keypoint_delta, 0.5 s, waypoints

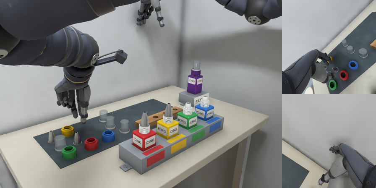R 35 60 957, 0 100 0, -70 0 72, 96, tips 15 -12 123, 21 106 124, 4 106 125, -13 107 122, -28 104 102. L -164 283 604, 0 100 0, 51 -1 -86, 29, tips 15 -25 124, 24 -69 125, 7 -69 125, -10 -40 66, -21 -39 60. Camera 374, 0 34 94, 100 0 0

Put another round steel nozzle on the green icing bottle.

R500500500 L482537506498500501500499503t500500500m500500500r500500500l500500500
